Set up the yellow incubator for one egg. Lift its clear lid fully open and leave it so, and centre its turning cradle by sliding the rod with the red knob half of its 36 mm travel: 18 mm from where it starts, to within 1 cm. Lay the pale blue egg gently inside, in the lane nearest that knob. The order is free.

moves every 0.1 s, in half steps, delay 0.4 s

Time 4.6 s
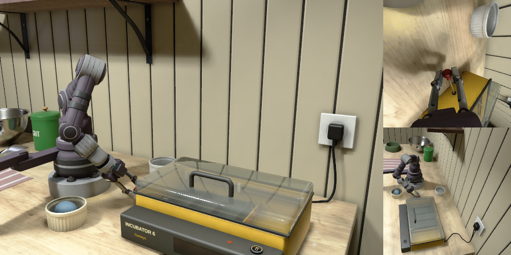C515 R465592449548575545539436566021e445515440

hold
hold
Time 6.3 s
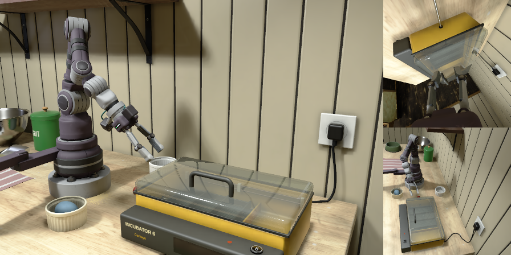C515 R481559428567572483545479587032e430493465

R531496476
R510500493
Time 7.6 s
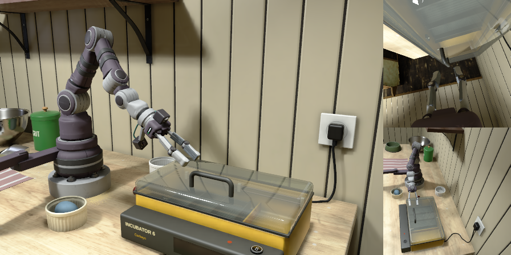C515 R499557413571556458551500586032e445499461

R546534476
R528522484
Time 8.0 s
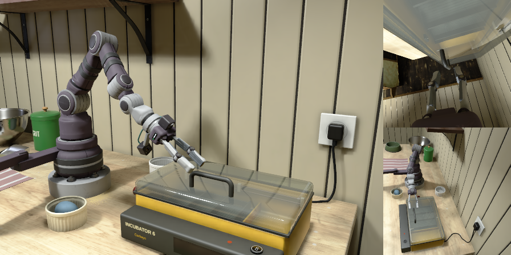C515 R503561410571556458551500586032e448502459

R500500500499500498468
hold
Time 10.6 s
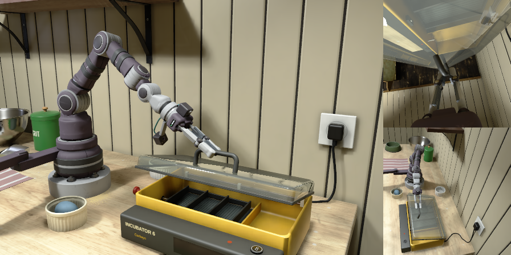C515 R512552414570554453552507585010e449501464

R569482613485498501500
R569498613485498501500
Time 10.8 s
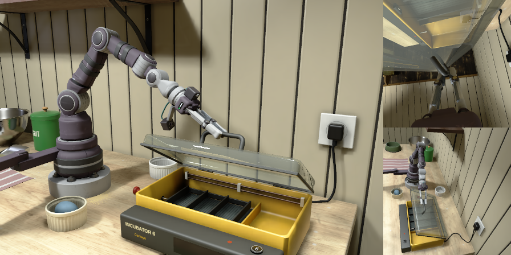C515 R516544421570552451551511585010e447499469

R567514608487498500500
R563526599487496500500
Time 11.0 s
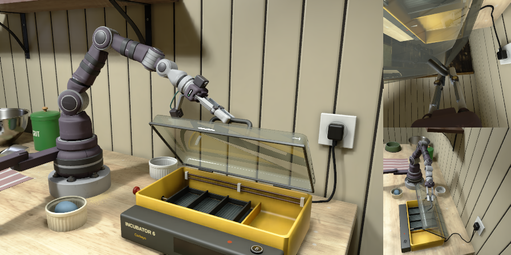C515 R521539430570550449551515585010e447499473

R554534585489496501500
R544538570489498501500
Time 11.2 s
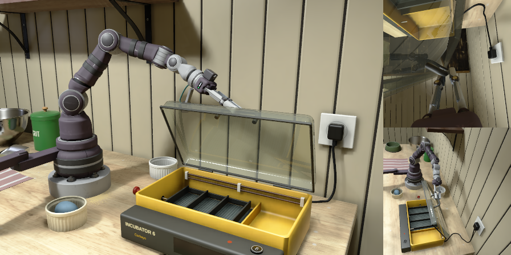C515 R527536439570548447551519584010e450501477

R533532551
R523526534496498500500
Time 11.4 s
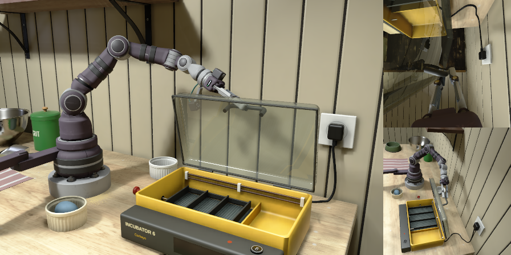C515 R532537449570546445550524583010e454505482

R513516518
R507508510500498500510
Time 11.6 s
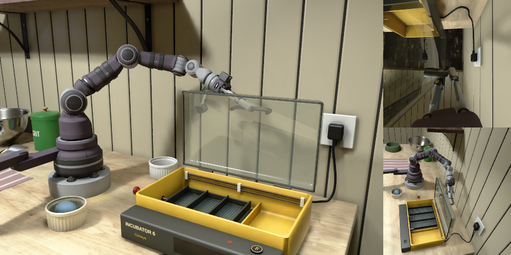C515 R537540457570544444550527583010e458512486

R504502503500500500509
hold
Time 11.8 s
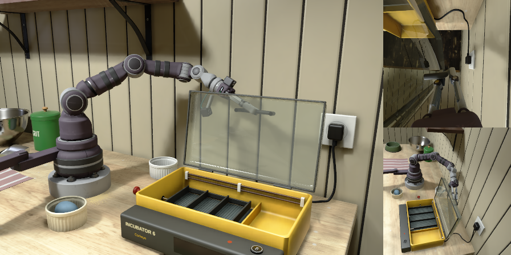C515 R540543462570542442549530582010e461518489

hold
hold
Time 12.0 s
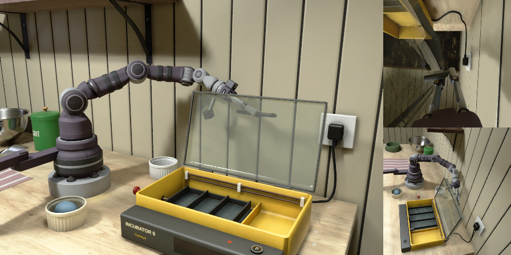C515 R542545464570542442549530582010e462521490

hold
hold
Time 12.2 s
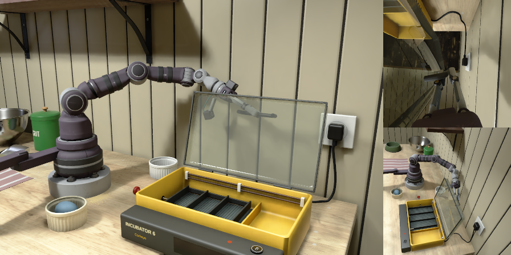C515 R542545465570542442549530582010e463522490

hold
R497472512504500498500
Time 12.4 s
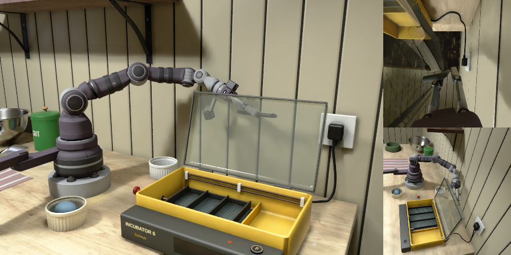C515 R542545465570542442549531582019e463522490

R493442523508500494500
R488416526519500489500
R483408519529500482500
R477406502536500478500
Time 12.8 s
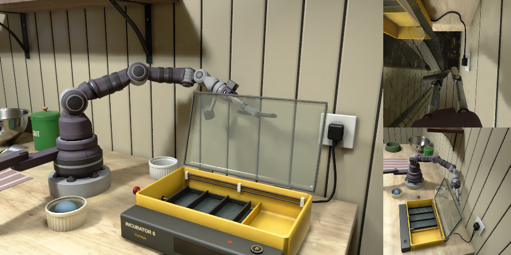C515 R542545465570542442549530582019e463522490

R467410482539500479500
R455432448530500488500
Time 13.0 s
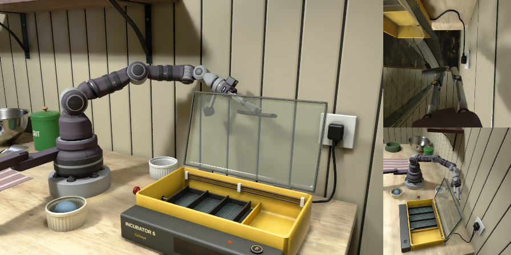C515 R542541466571542443549528582019e462521491

R443460417519500498528
R432486395507500506500
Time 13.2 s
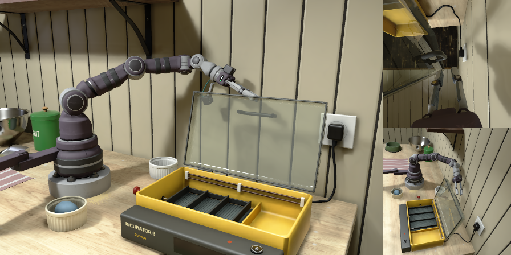C515 R540533468573543447550520584019e460517490

R426504387502500510500
R423526390500498518500
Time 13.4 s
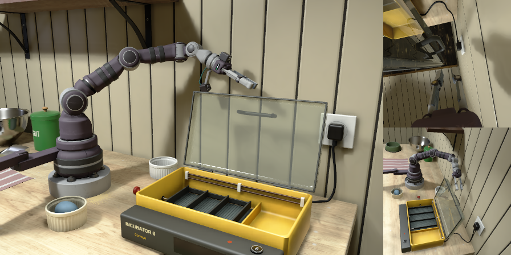C515 R538525468576544452551506586019e456510488

R423548395496494524500
R423566404494492529500
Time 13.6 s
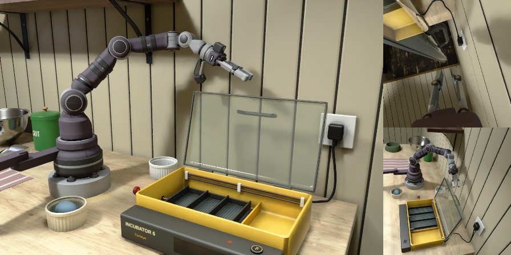C515 R533520461576546455551499586019e451502483

R423576413494490534500
R419580419497490535500
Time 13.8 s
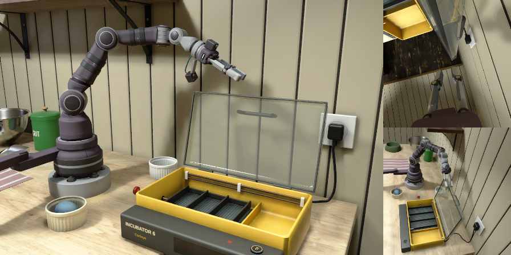C515 R527520452575549456551499586022e445497477

R414582426499490536500
R402578438502492537500
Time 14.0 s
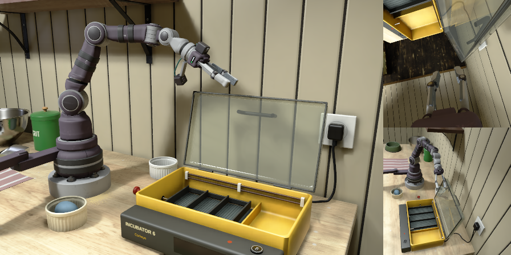C515 R520523442573553457550503587038e440495474

R393574451506492537500
R384568466511494537500
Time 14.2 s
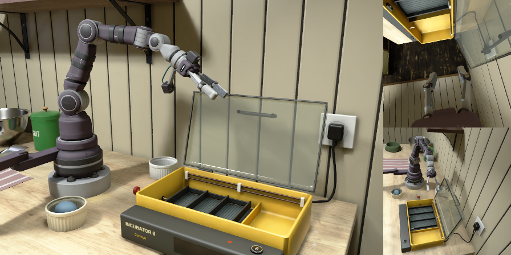C515 R514530434569559458546509588047e437494471

R377562479515494537500
R373556494517496536500
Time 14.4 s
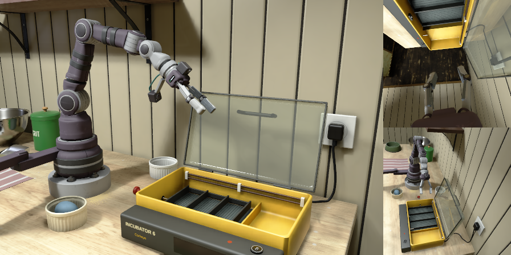C515 R506537427564565460542515590047e436494469

R368552503519498535500
R367548510521498534500
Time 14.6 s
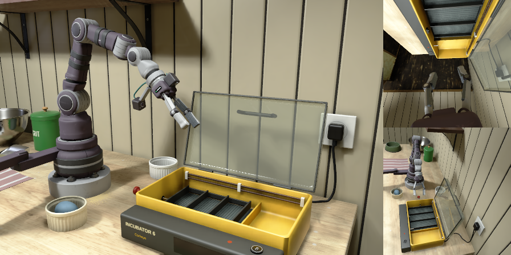C515 R497543423557573462538518591047e434493468

R366546513523498535500
R366546513523498535500
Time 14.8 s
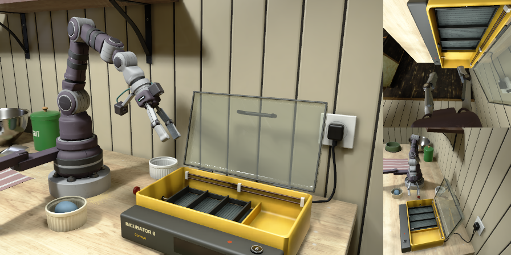C515 R486549420550580466534518592047e432493467

R366546513523500535500
R371550513523500535500
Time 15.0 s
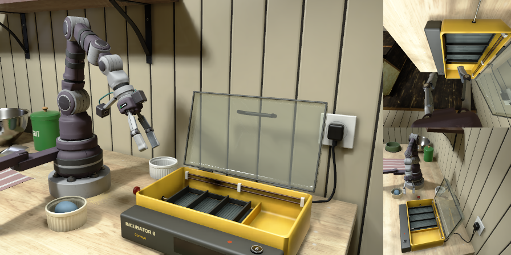C515 R475554420542586471531516594047e429492467

R375556513523498535500
R392568510521498534500e546516458
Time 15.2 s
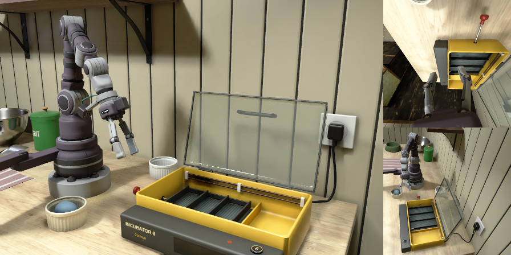C515 R463558421533592477529513595047e426492468

R415574507519498531500
R446556503513500523500
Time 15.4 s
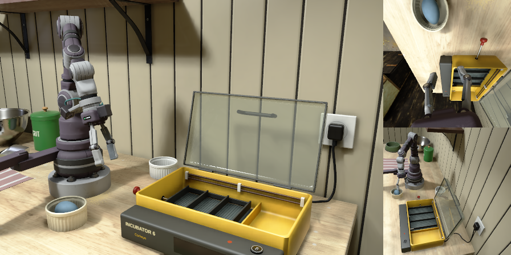C515 R452562423524596484527509596047e425492468

R474530501506500513500
hold
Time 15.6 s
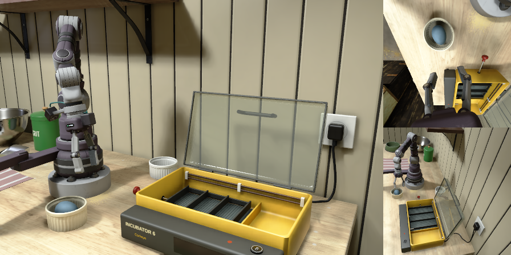C515 R438568424512599493526504597047e427493464

hold
hold
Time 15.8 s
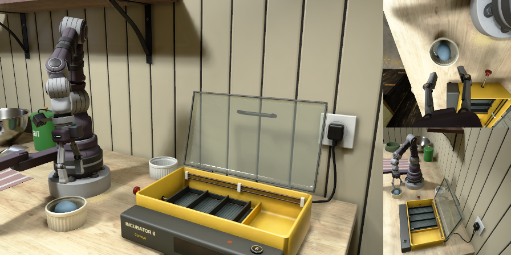C515 R433573425505600497525501597047e431494461

R500520500500498500500
R500540500
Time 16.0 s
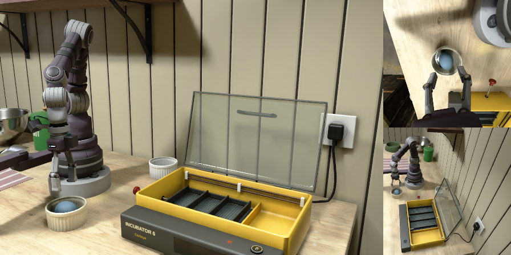C515 R430576425501600500525499597047e434496458

R500552500500496500500
R500548500
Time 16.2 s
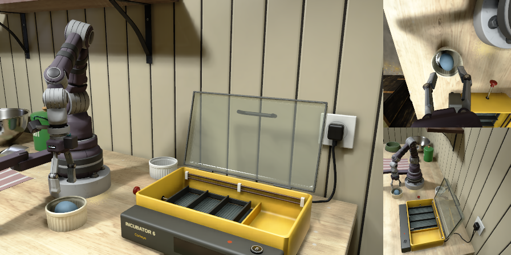C515 R429577425500600500525500597047e434496458

R502542499
R500534500
